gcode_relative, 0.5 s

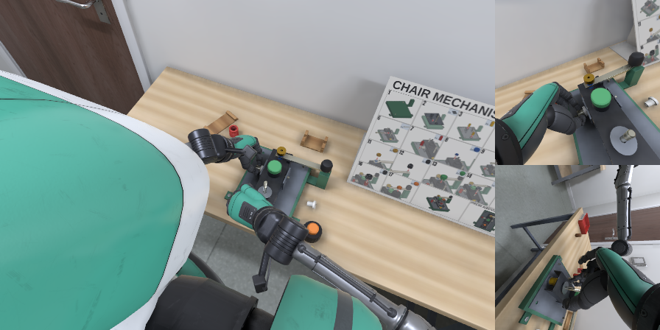R 331 -29 945, 61 1 -79, 0 100 0, 56, tips 15 -1 124, 15 96 125, 6 43 74, -10 40 66, -21 39 60. L 475 25 869, -1 -38 -93, -100 -1 1, 3, tips 16 -35 124, 16 -60 125, 6 -45 62, -10 -43 56, -22 -42 51. Base. Camera 9 -166 1664, 49 23 -84, 41 -91 -1

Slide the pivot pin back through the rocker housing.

T1 G91 G1 X0.0 Y0.0 Z0.0 A0.0 B0.0 C0.0 S56.0
T2 G91 G1 X0.6 Y-2.6 Z0.1 A0.0 B0.0 C0.0 S0.0
